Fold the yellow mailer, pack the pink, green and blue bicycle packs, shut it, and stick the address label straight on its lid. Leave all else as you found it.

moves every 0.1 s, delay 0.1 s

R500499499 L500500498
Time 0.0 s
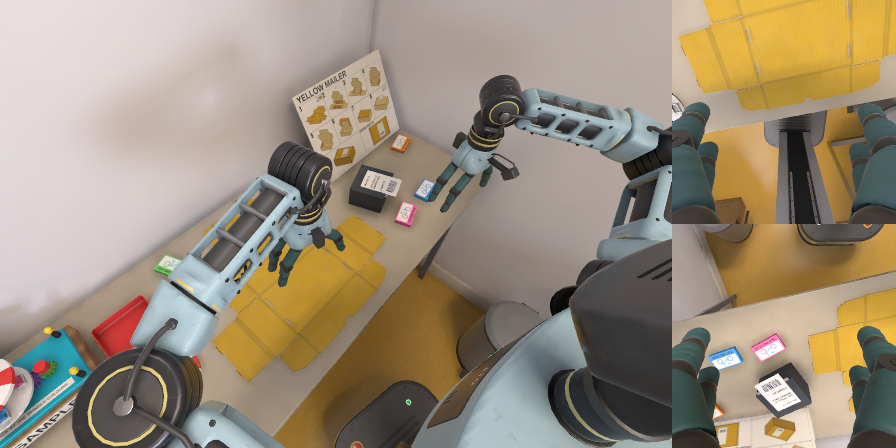C553 R571633377500600500419500441112t519434631i519566631m481566631r481434631e644591357 L488633331500600500580500559112t519566631i519434631m481434631r481566631e455590263

B496497505
B485491517
B472482532
B462475544
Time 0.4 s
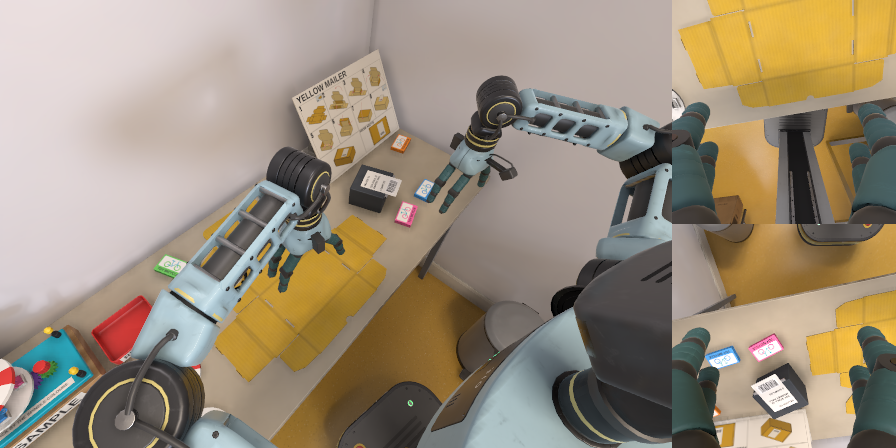C553 R570634376501600499421500438112t519434631i519566631m481566631r481434631e645591358 L489634327500600499578500562112t519566631i519434631m481434631r481566631e457590260

R506498496 L506496497 B456470550
B456471549
B462475543
B473482531
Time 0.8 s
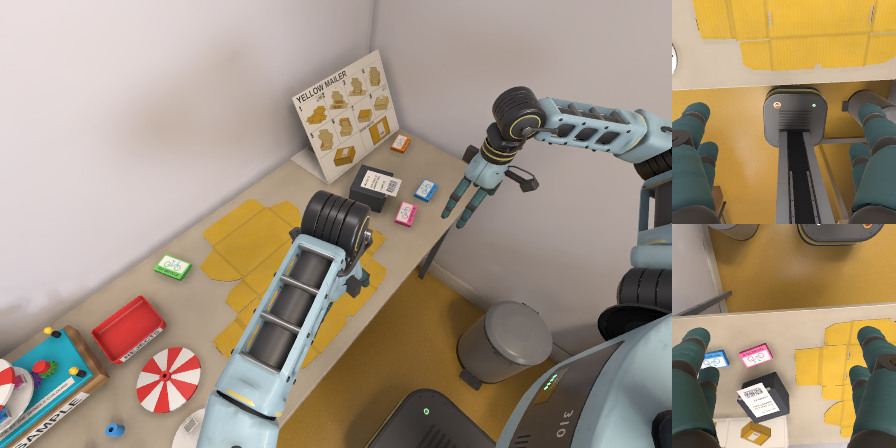C553 R575633367500600500430500429112t519434631i519566631m481566631r481434631e650591360 L500632309500600500570500571112t519566631i519434631m481434631r481566631e477590238

B487491516
hold
hold
hold
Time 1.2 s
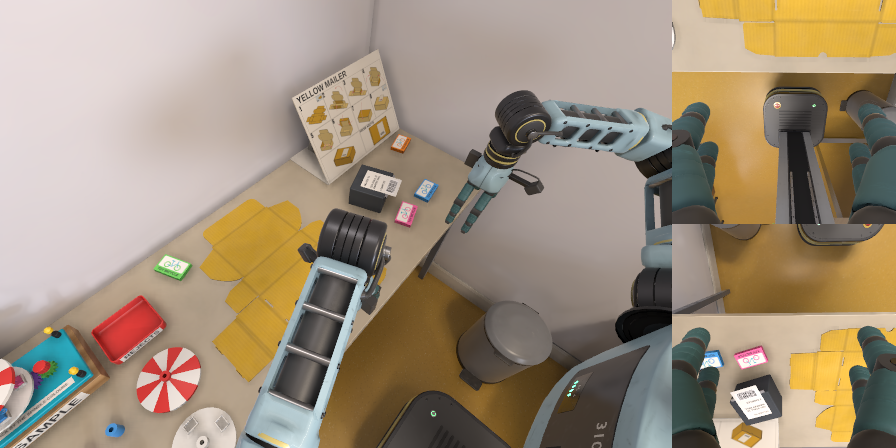C553 R576633365500600500434500425112t519434631i519566631m481566631r481434631e651590362 L504633303500600500566500575112t519566631i519434631m481434631r481566631e486590229

hold
hold
hold
hold
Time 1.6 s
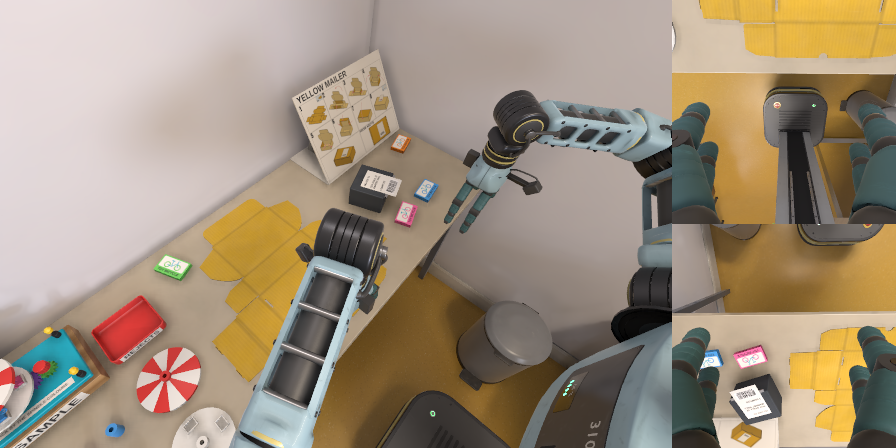C553 R576633365500600500434500425112t519434631i519566631m481566631r481434631e651591362 L504632303500600500566500575112t519566631i519434631m481434631r481566631e486590230

hold
R482511505502495504500t500509500i500491500m500491500r500509500 L484512504503500504500t500495500i500505500m500505500r500495500
R465522510504490509500t500512500i500488500m500488500r500512500 L470524508507500507500
R452531515505486512500t500511500i500489500m500489500r500511500 L459534512509500510500t500495500i500505500m500505500r500495500
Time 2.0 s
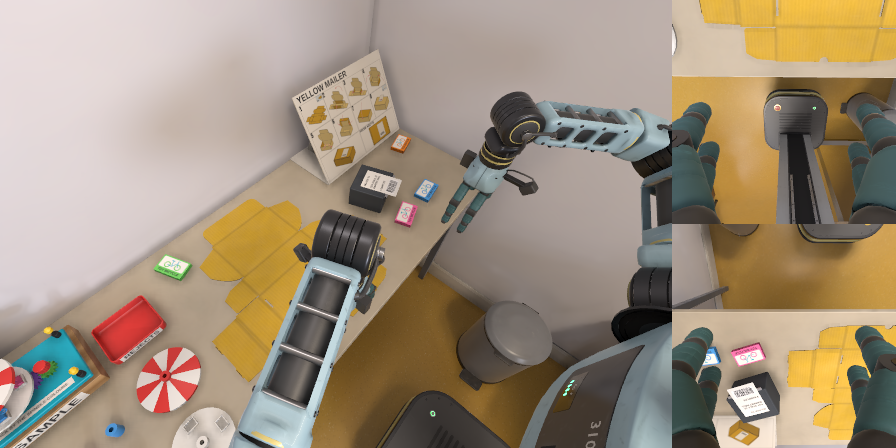C553 R573635366498600501436499423106t519439632i519561632m481561632r481439632e650591362 L502635304498600502566500575111t519563631i519436631m481436631r481564631e486590229

R448534516506485514500t500511499i500490499m500490499r500510499 L455536513510500511500t500494501i500509502m500509502r500491502
R448534516506485514500t500511500i500489500m500489500r500511500 L455537513510500512500t500499500i500501500m500501500r500499500
R449534516507485515500t500511500i500489500m500489500r500511500 L456536513510500512500
R449534516507485515500t500512500i500489500m500489500r500512500e473505505 L456536513510500512500
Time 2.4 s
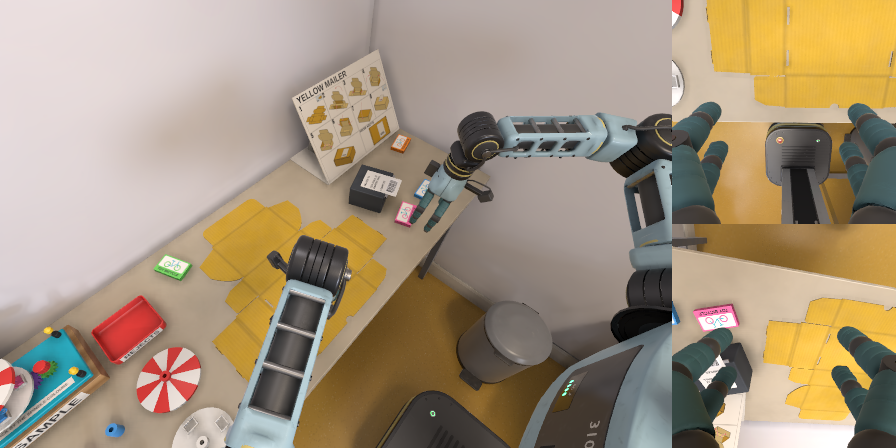C553 R555647373483598505451496413078t519454631i519548631m481548631r481452631e642591365 L486647310486598513566500575100t519559632i519442632m481442632r481558632e484596227

R448534517507484515500t500512500i500489500m500489500r500511500 L455536513510500512500
R448534517506484515500t500512500i500489500m500489500r500511500 L455537513510500512500
R448534517506485515500t500505500i500489500m500489500r500511500 L455537513510501512500
R449535517506485515500t500505500i500495500m500495500r500505500 L456537514510501511500
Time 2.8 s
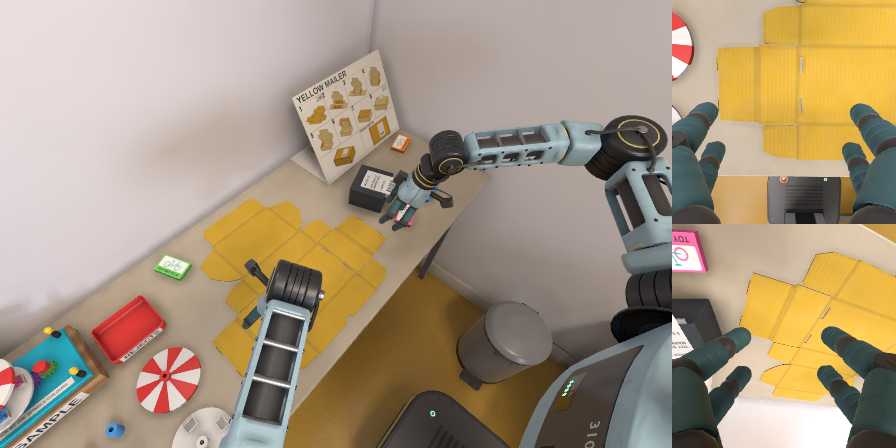C553 R536659380466594507469496405051t519468631i519536631m481536631r481465631e632594366 L470660315473593523566500575103t519560631i519440631m481440631r481560631e483602226

R449535518506486514500i500495500m500495500r500505500 L457538514510501511500
R453539518506488512500t500504499i500495499m500495499r500504499 L460541515508500509500
R457543519505490510500t500508498i500488497m500488497r500512497 L464544515506500508500
R464549519t500501500i500498500m500498500r500501500 L470547517504500505500
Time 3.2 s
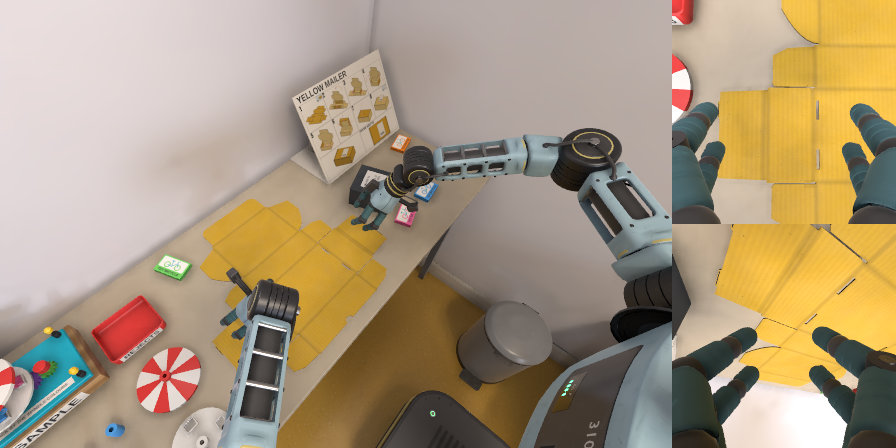C553 R518672386452587506485498401040t519472631i519529631m481529631r481471631e619602367 L455674321463587533566500575103t519560631i519440631m481440631r481560631e483609227

R471550519502497504500t500498501 L476547517
R483537513t500496501i500504501m500504501r500496501 L485534512
R493519506 L493517505
hold
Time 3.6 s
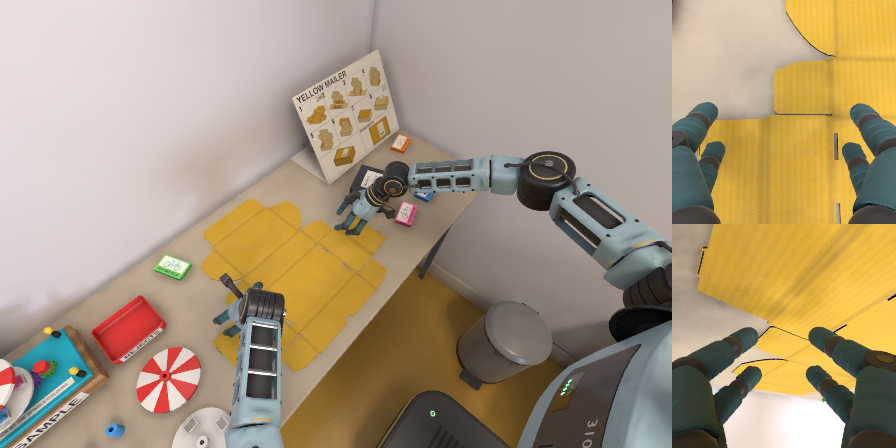C553 R509687393448585505490499401039t519472631i519527631m481527631r481472631e606614364 L447688327461585534566500575103t519560631i519440631m481440631r481560631e486618236

hold
hold
hold
hold
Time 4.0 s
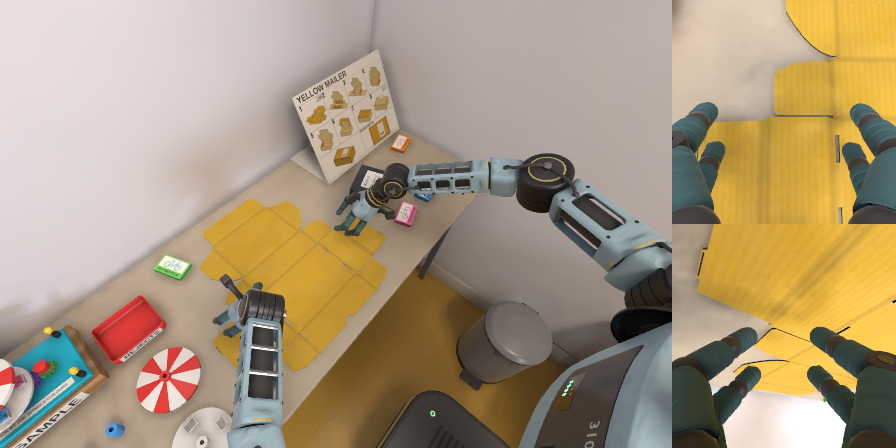C553 R509688393447585506489500401040t519472631i519528631m481528631r481472631e606615364 L447688327460585535566500575103t519560631i519440631m481440631r481560631e487619236

R500510499 L501510499
R501519499 L502519499
R501522499 L502522499
R501518499 L501517500
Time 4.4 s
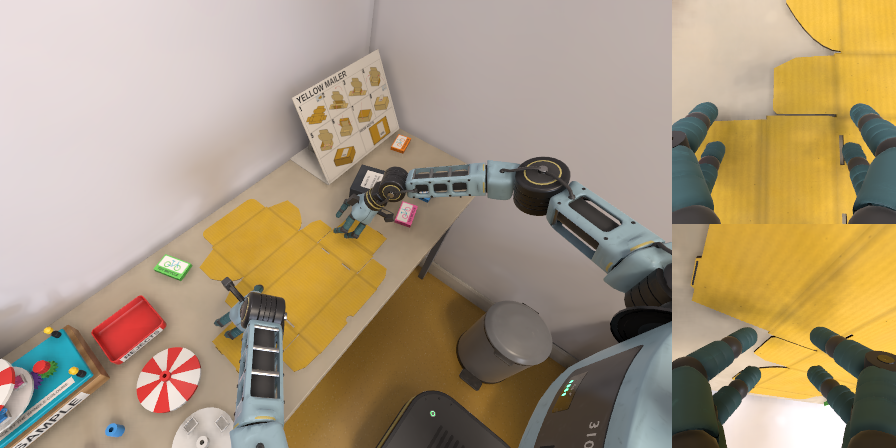C553 R509692393448585505489500401040t519472631i519528631m481528631r481472631e605616364 L447693327460585535566500575103t519560631i519440631m481440631r481560631e487620237

R501513499 L501512499
R502509498 L501509498
R502506499 L501506498
hold
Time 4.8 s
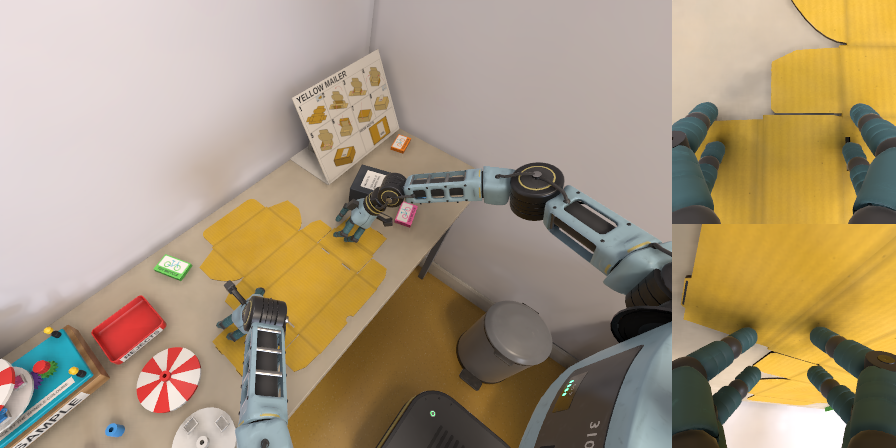C553 R509696393447585506489500401040t518471631i519528631m481528631r481472631e604619363 L447696327460585535566500575103t519560631i519440631m481440631r481560631e488623238

hold
R501505499
hold
Ri500501501
Rt501501500
R502504498 L502505497
R508504493 L508505492m500499500e496496494
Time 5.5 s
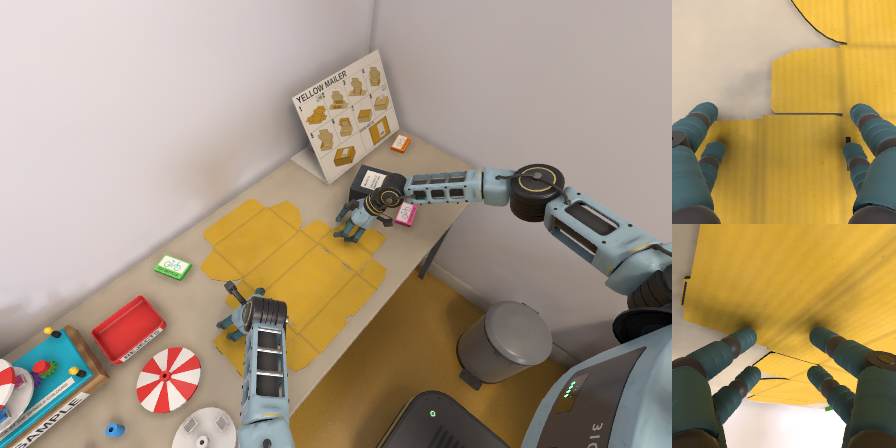C553 R509696393447585506489500401040t518471631i519528631m481528631r481472631e603620362 L447696327460585535566500575103t519560631i519440631m481440631r481560631e489623239

R514504486i500502501 L514505485e493495485
R519504481500500499500 L519505480r500499500e491495481
R521504479i500503501e518486507 L520505478499500499500
R521504479 L520505478499500498500
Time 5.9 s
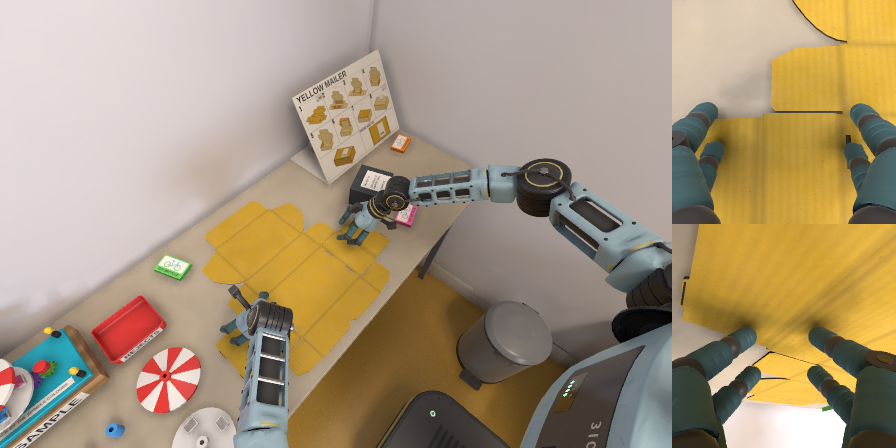C553 R512696389447585506489500401040t519471631i519527631m481528631r481472631e607617364 L450696324460585535566500575104t519560631i519440631m481439631r481561631e486621234

R521504479i500504501 L520505479
R521505479500500498500t500501500 L520505479m500501500r500497501
R521505478 L520505479
R521505478i500505501 L520504478m500502500
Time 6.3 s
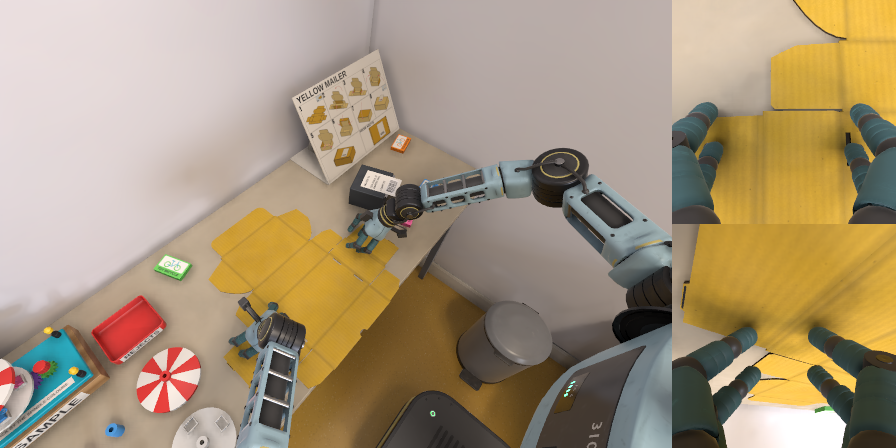C553 R518696384447585506489500401039t519472631i519527631m481528631r481472631e613612366 L456696318461585535566500575104t519560631i519440631m481438631r481562630e484619227

R521504478499499498500 L520504478499499498500
R521504479i500506501 L520504479m500503501
R521504479 L520504479r500496501
R521504479i500507501 L520504479499500499500
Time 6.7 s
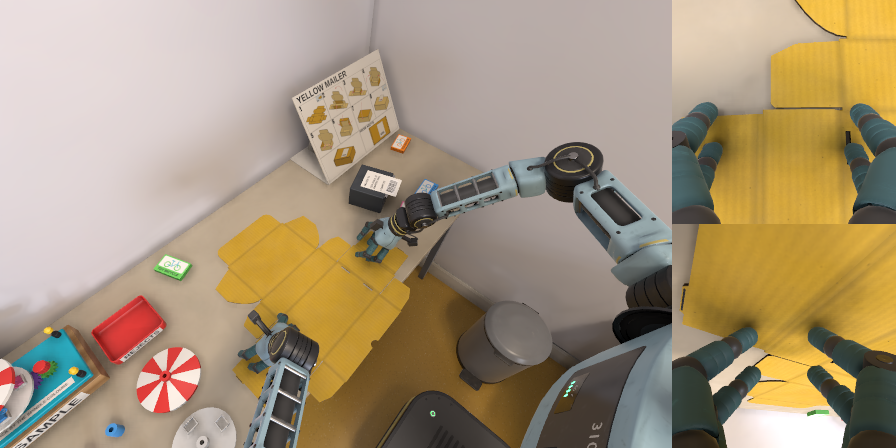C553 R524696376449586506489500401038t519472631i519526631m481528631r481472631e619610367 L463696310461586534566500575104t519560631i519440631m481438630r481562630e482619221

R521504479500500499500i500507502 L520504478m500504502r500496502
R520504479e518505501 L520504479
R519504480500500498500e517506501 L519504480499499499500m500505502
R514505486 L514505486e500501493
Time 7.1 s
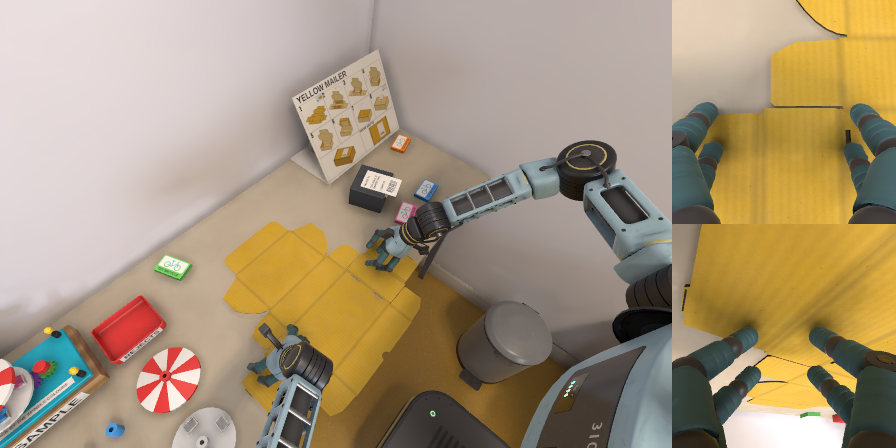C553 R532696369449586506489500401039t519472631i519527631m481528631r481472631e625609368 L470696303462586534566500575104t519560631i519440631m481438631r481561631e482619214

Ri500508501 L508505492r500495501
Rt500499501 L503505496499500499500m500505501
hold
R502504498 Lm500506501
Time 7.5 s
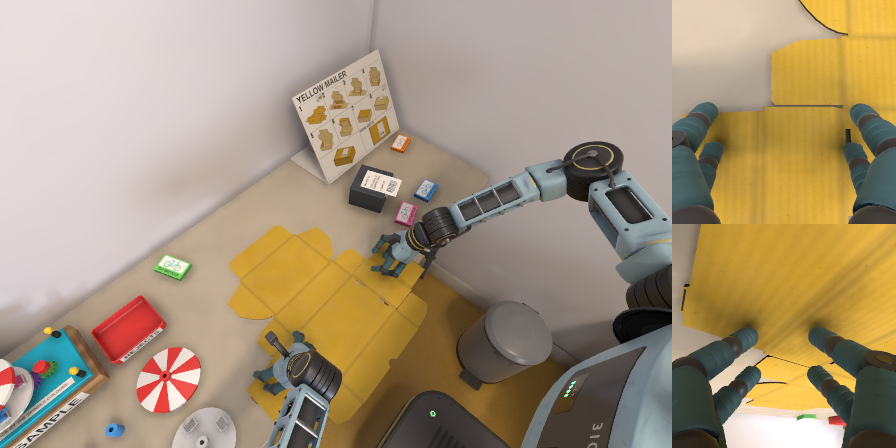C553 R535696366450587506489500401038t519472631i519527631m481528631r481472631e628609368 L473696300462586533566500575103t519560631i519440631m481438631r481561631e482618212

Ri500508501
hold
R500502499t501499500 L501502499
R497490502498501499500i500508501 L500492501499500499500
R492476507496502498500 L500480503499500498500m500505502r500495502
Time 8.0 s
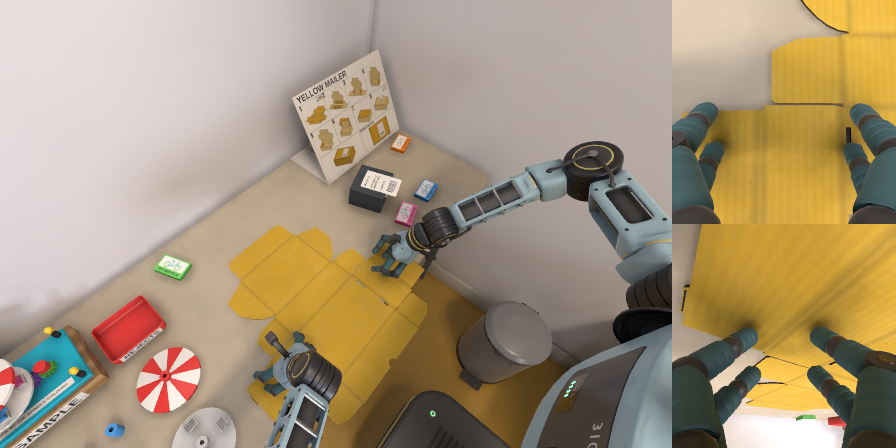C553 R535696365450587506489500401040t518472632i519528631m481528631r481472631e628609368 L473696299462587533566500575103t519560631i519440631m481439631r481561631e482618212

R485471514491505499500i500501500 L506474504500500500500m500503501r500497501
R480476518486508500500i500495499 L517476503501500502500m500498500r500502500
R476485522482510502500i500494499 L529485503503500504500m500496499r500503499
R473490523481512503500 L539491504505500506500r500503499
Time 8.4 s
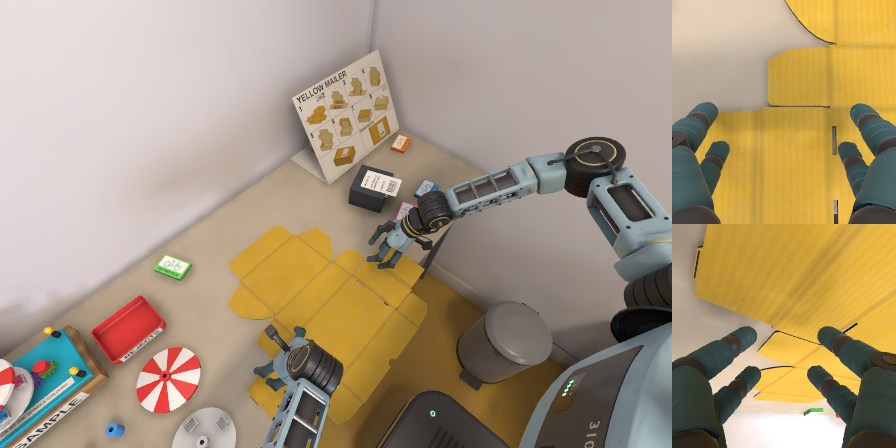C553 R531689369452588500484491402046t519471632i519533632m481528631r481472631e626607368 L475690300463587533566500575104t519560631i519440631m481443632r481557632e481615212

R473494524480512504500t499500500 L549495505507500508500r500502499
R474495523480513504500 L557496505508500509500
R474495523480513504500i500499500 L561497507509500510500e506516533
R475496522480513504500 L563499508509500510500e509518541
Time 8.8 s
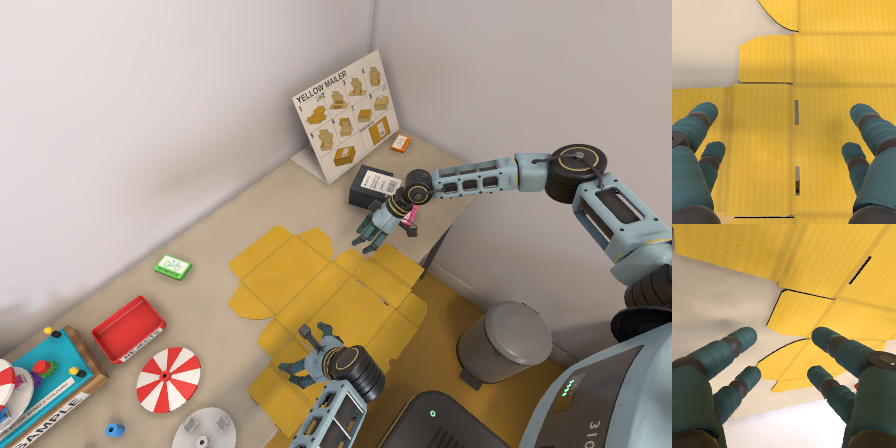C553 R522686377449585488473471408042t519471632i519529631m481528631r481472631e620612367 L488687302457582538566500575104t519560631i519440631m481440631r481560631e482618216

R476498520480513504500 L562502511508500510500e514520549
R478501517480513504500 L559504511508500509500e519514556
R480505512481513504500 L551504510507500508500e521506555
R484509508481513504500 L541503508506500507500e521498550
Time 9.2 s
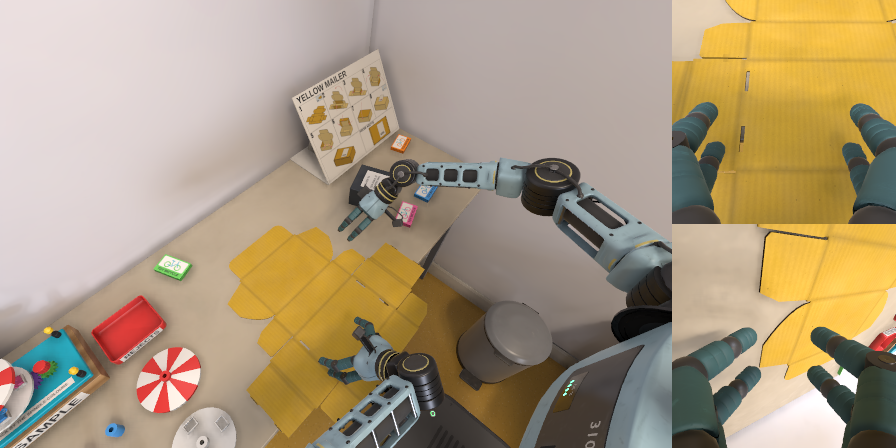C553 R513685385442578476462448424041t518471632i519529631m481528631r481472631e609619365 L509687305448572546566500575104t519560631i519440631m481440631r481560631e486624232

R486513504481513504500 L532504506505500505500e520496541
R488515501482512503500 L525507505503500504500e519497534
R492511499487508502500 L518514503502500503500e518498528
L512521502e515499522
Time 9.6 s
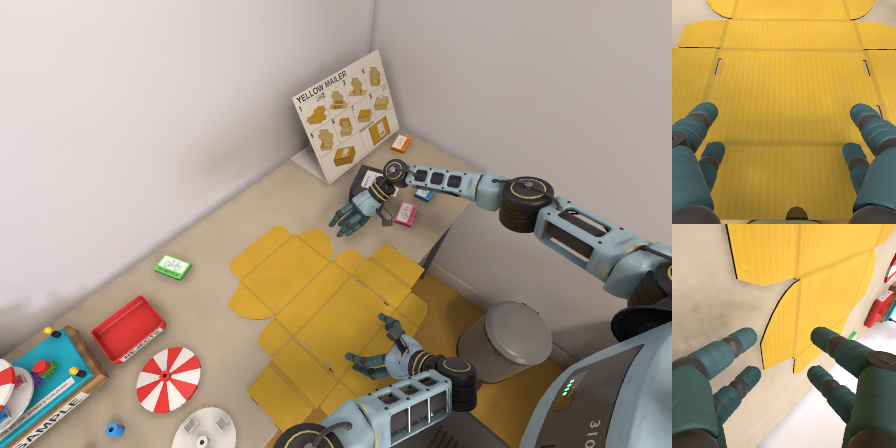C553 R507688388434568468455430445041t518471632i519529631m481528631r481472631e599627359 L523688308442564551566500575104t519560631i519440631m481440631r481560631e494624248

L506521500501500501500e512499516
L503516499e508499510
L501512498e505497507
L500511498e504497506
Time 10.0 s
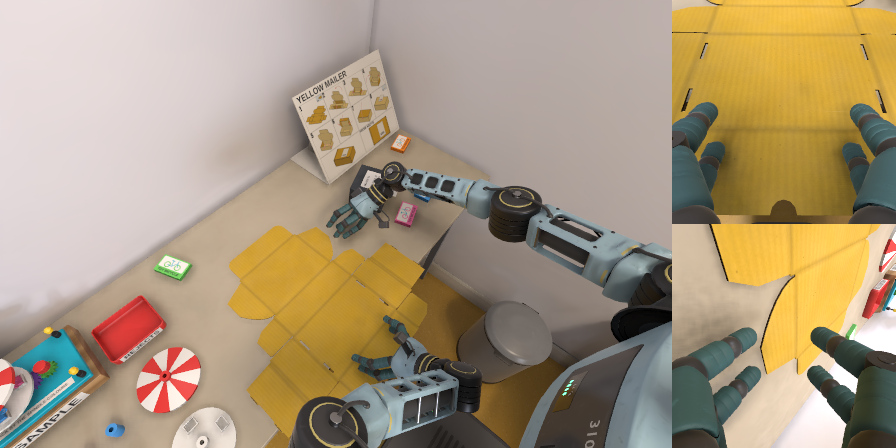C553 R505690388431564465453425454041t518471632i519529631m481528631r481472631e595629356 L527695309440561552566500575104t519560631i519440631m481440631r481560631e499624255

L499511499e503499504
R500499496500500501500 L500510499
R495499489498499504500 L500507499
R490498481495498507500
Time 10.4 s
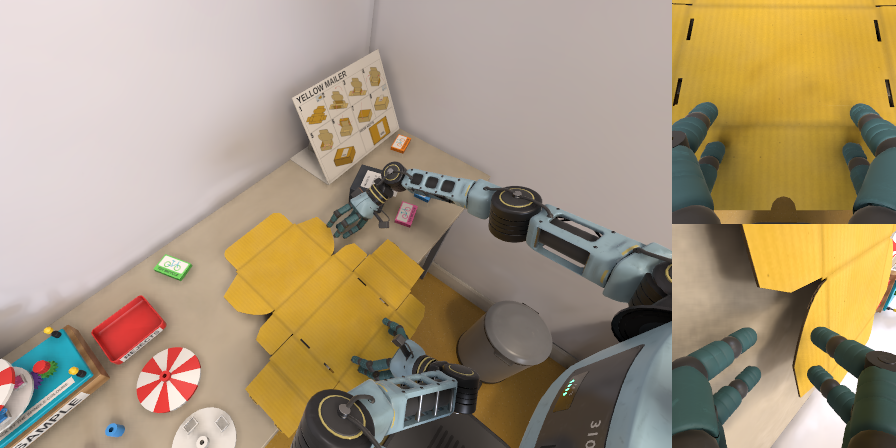C553 R505690388431564465453425453041t518471632i519529631m481528631r481472631e595629356 L527699309441561552566500575104t519560631i519440631m481440631r481560631e501623256

R486497475494497509500
R484496472493496509500
R485494472494495508500
R487491473496495507500
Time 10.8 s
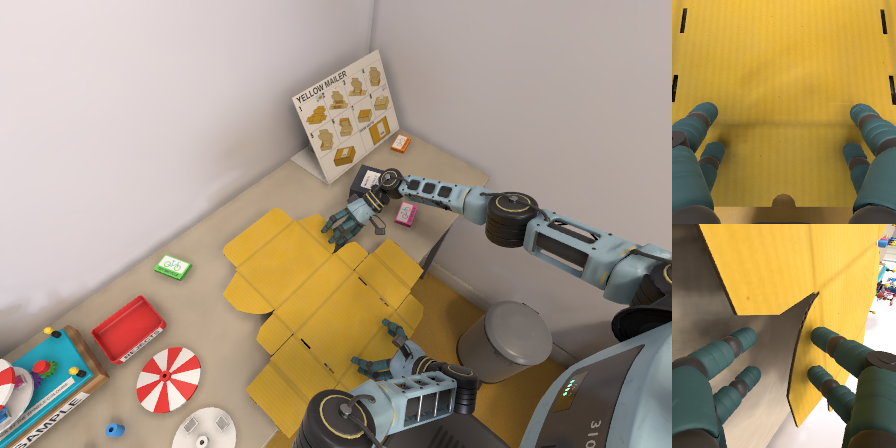C553 R501689381427555459462418457041t518471632i519529631m481528631r481472631e593632353 L527700309441562552566500575104t519560631i519440631m481440631r481560631e501624256

R492492480498497505500
hold
hold
hold
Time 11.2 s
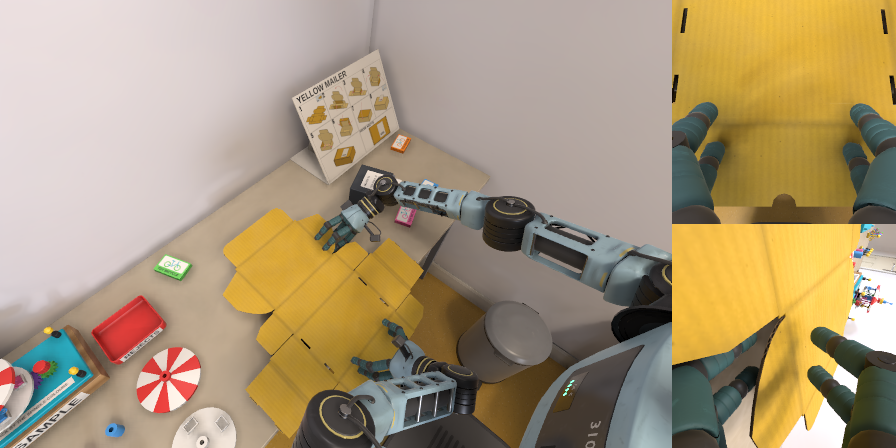C553 R497687374425549454469414459041t518471632i519529631m481528631r481472631e592633353 L527700309441562552566500575104t519560631i519440631m481440631r481560631e501624256

hold
hold
L497488501
R501498498 L494478504
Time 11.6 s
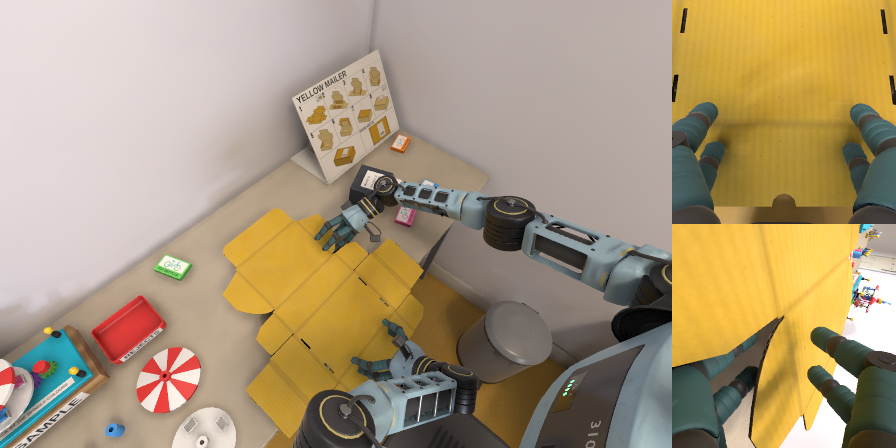C553 R497687374425548454470414459041t518471632i519529631m481528631r481472631e593633353 L527700309441562552566500575104t519560631i519440631m481440631r481560631e501624256

L486476510501500501500
L480483516
L474490520502500502500
L472495522502500502500
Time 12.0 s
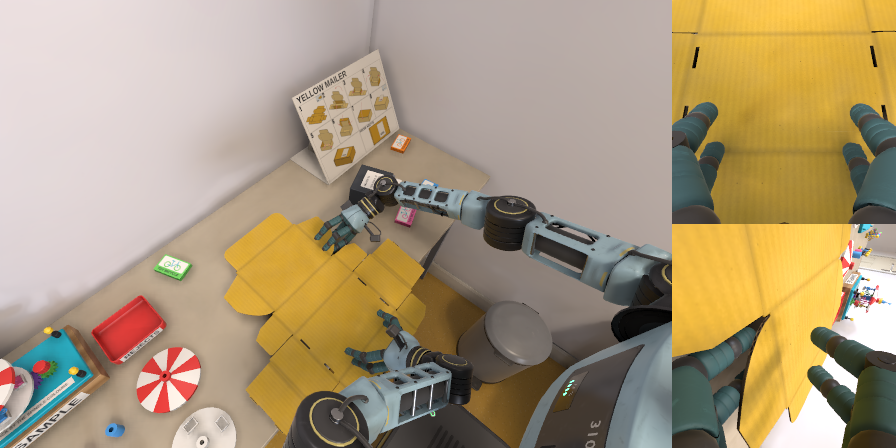C553 R497687374425548454470414459041t518471632i519529631m481528631r481471631e593633353 L523693312440561552566500575104t519560631i519440631m481440631r481560631e498619255

L475502521502500503500
R502498497501498501500 L480508517502500502500
R505496493506492506500 L488514510
R508493489512486511500 L494515504
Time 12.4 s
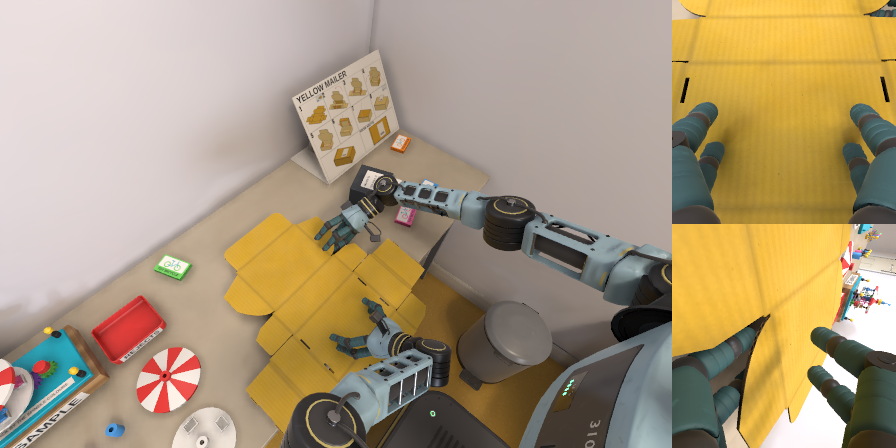C553 R497687374426548454471414458041t518471632i519529631m481528631r481471631e593633353 L514694320438558553565500576104t519560631i519440631m481440631r481560631e498617254

R512490484515481516500 L498512500
R512488481514479519500r500501500
R511488480513478520500t501502499r500502500 L498510499500500500500
R511488478512478521500t501503499
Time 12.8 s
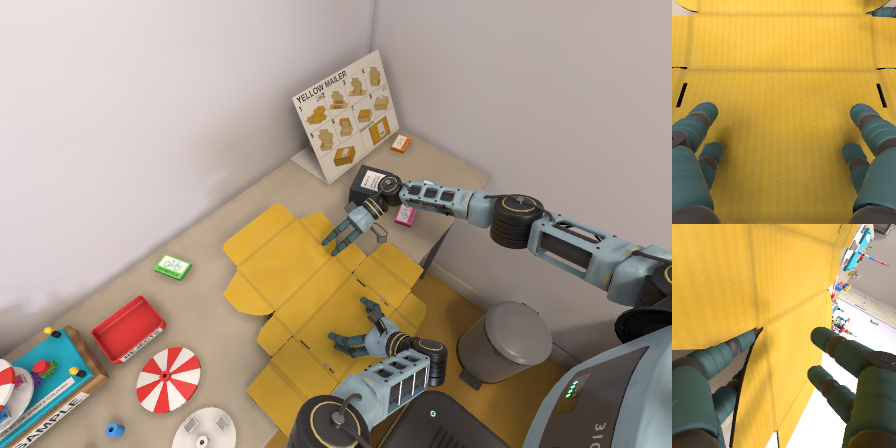C553 R501684369428543446498420440044t518469632i519529631m481528631r481469631e596633355 L514695321438557554566500575104t519560631i519440631m481438630r481560631e498619254

R513487477513479521500t501503499i500499500m500499500r500503500 Lm500502501
R515487477514480521500t500508499i500492499m500492499r500508499
R516488478516482521500t500514497i500485496m500485496r500514496 Lr500501501
R517490479516483522500t500519496i500479493m500479493r500521494 Lm500503502
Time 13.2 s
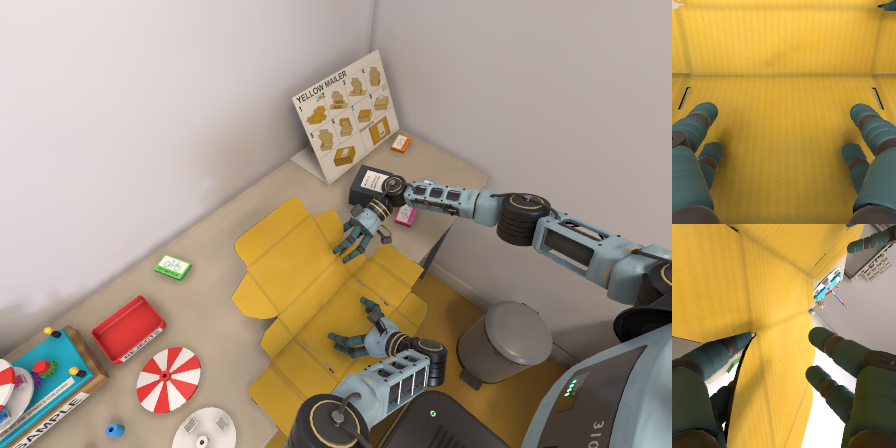C553 R506679363433537436532436430041t519468631i519525631m481525631r481472631e602635357 L514695321438557554566500575104t519560631i519440631m481438630r481560631e498619254

R519492479517483522500t500512497i500488496m500488496r500512496
R521495480518484522500t500509499i500495499m500495499r500506499 Lm500503502r500501500
R522497481519485522500t500492502i500517505m500518505r500485504 Lm500503501r500501500
R523500481519486522500t500491503i500518505
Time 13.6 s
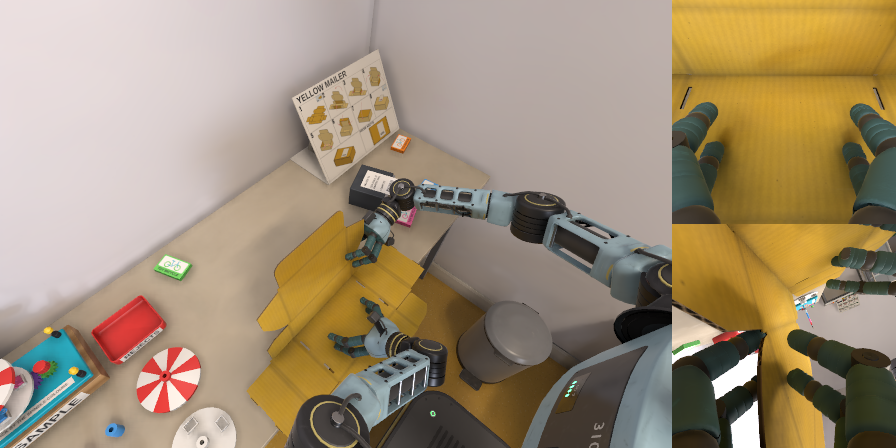C553 R512677356436534431557460428016t519479629i519510626m481510626r481487627e611636360 L513695321438557554566500575104t519560631i519440631m481439631r481560632e498619254

R523504481519487522500t500491502
R522507481519488522500t500497501 Lm500503501
R521511481519488523500
R519513481518488523500t500503500
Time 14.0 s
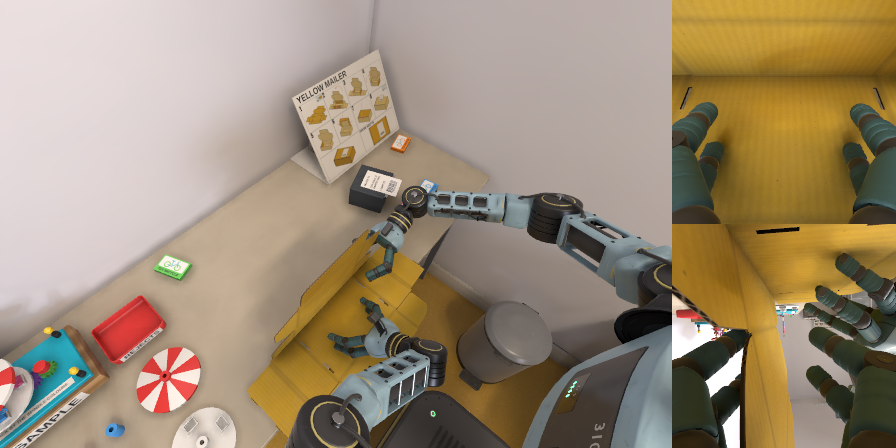C553 R521678349438535430575500434045t519466632i519528631m481528631r481472631e622637361 L513695321438557554566500575104t519560631i519440631m481439631r481560631e498619254

R517515483517489521500t500504499
R514515486516490519500t500506499 Lr500501499
R513516488515491518500t500506499 Lm500504501
R511515490514492516500t500506499
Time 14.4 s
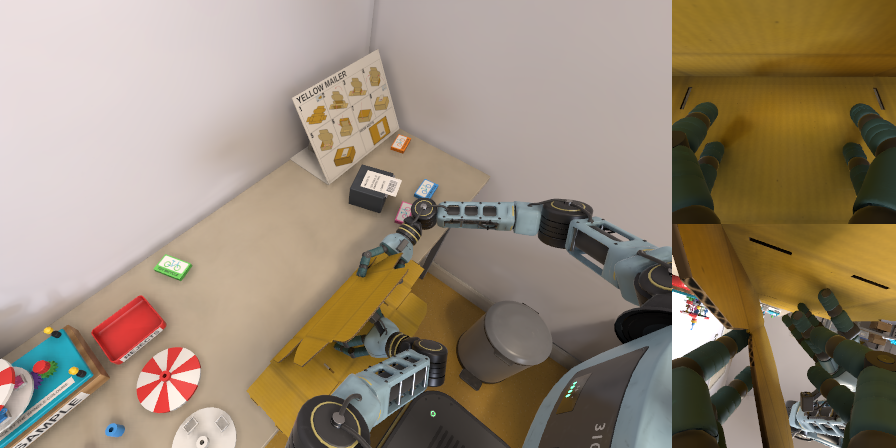C553 R527683343438534429578533447044t519468632i519528631m481528631r481471631e629640359 L513695321438557554566500576104t519560631i519440631m481439631r481560631e498619254

R507511493509494511500t500506499
R502504496503498504500t500507499
R495495501494503493500
R488488506486507483500t500508499r500502500
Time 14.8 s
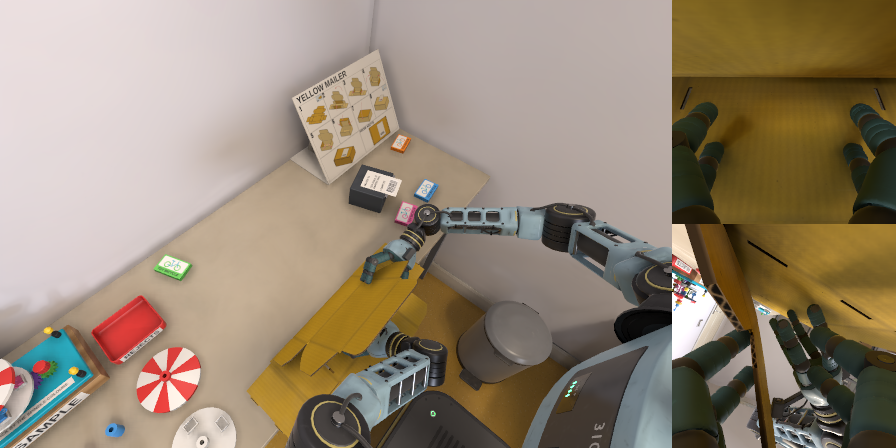C553 R529686342438534430576547455043t519469631i519528631m481528631r481470631e631643358 L513695321438557554565500576104t519560631i519440631m481439631r481561630e498619255

R482484512481510477500 Lr500500501
R479485515479511475500
R478489517479512475500
R478493518480512475500t499502500
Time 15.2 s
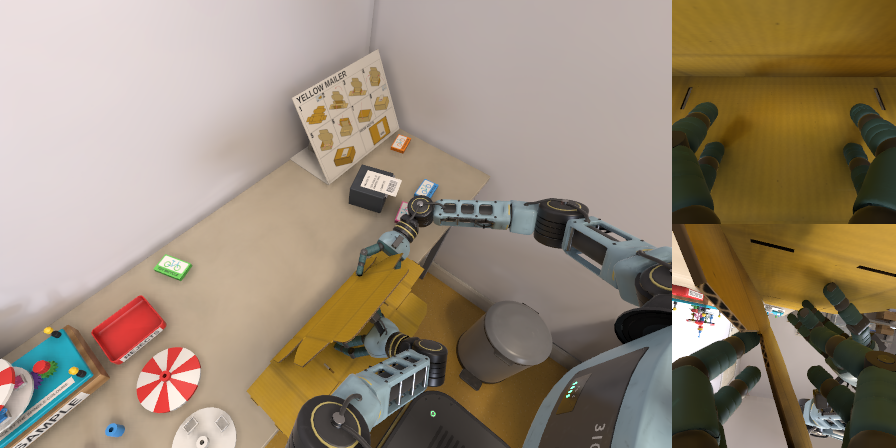C553 R523681346438534429578515440037t519475631i519528631m481528631r481472631e626640360 L513695321438557554565500576104t519560631i519440631m481440631r481561631e498619255

R477499520481514475500t499501500
R478504521484516476500t499500500
R481509522488516477500t500499500 Lm500504502
R486512523494514480500t501498500
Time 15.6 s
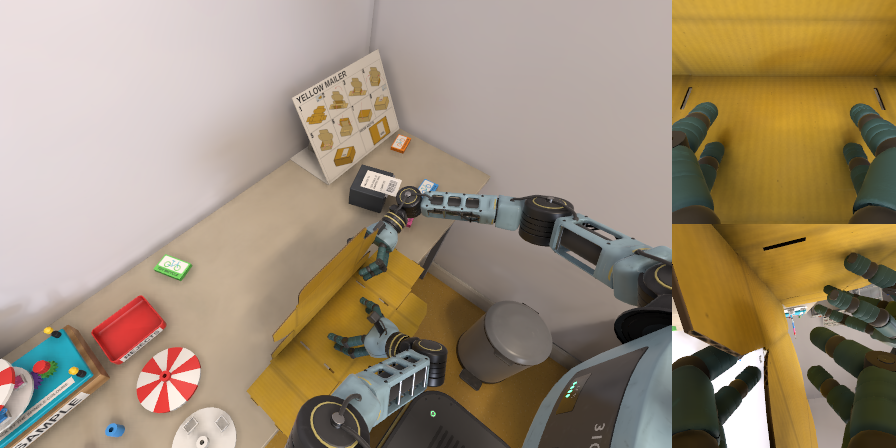C553 R516681353437536431566479428037t518475631i519528631m481528631r481472631e617638360 L513695321438557554566500576104t519560631i519440631m481439631r481561631e498619254

R497513526505507485500t501498500
R508514528515499491500t501498500
R514514529522492494500 Lm500505501r500499500
R514515528526487496500
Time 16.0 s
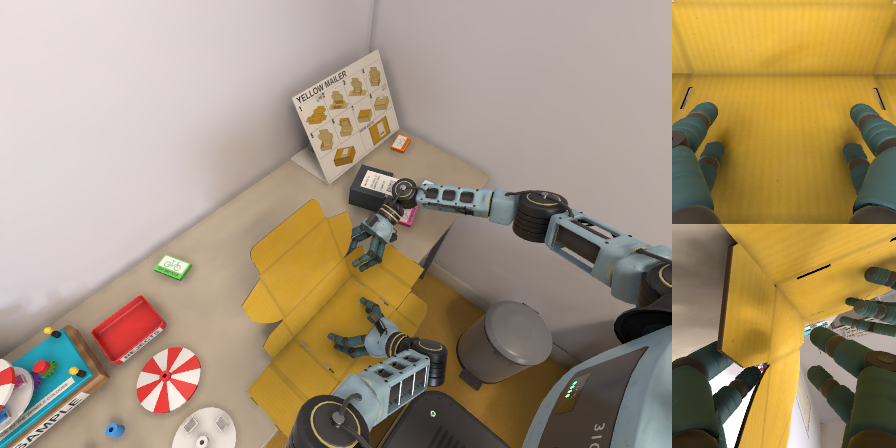C553 R516686362440551438557473422039t519473631i519528631m481528631r481472631e612635360 L513695321438557554565500576104t519560631i519440631m481439631r481561631e498619255

R511514526527483496500
R508513524527480496500
R507512520527479495500 Lr500499501
R506510517526478494500
